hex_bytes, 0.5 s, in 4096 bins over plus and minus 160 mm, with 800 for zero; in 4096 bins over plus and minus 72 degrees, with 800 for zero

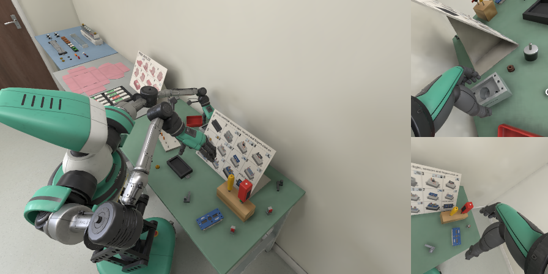R -38 621 552, 0 100 0, 100 0 -9, 96, tips 15 -12 123, 21 106 124, 4 106 125, -13 107 122, -28 104 102. L 12 972 1102, -1 100 0, -59 -1 81, 79, tips 15 0 125, 21 -94 125, 4 -94 125, -12 -95 122, -28 -95 107. Base. Camera 1036, -1 70 72, 100 1 0

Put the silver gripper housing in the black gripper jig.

8008008008008008000008008008008008008008008008008008008008008008007FF7FA8BF8008008002E6800800800800800800800800800800800800800800800800800800
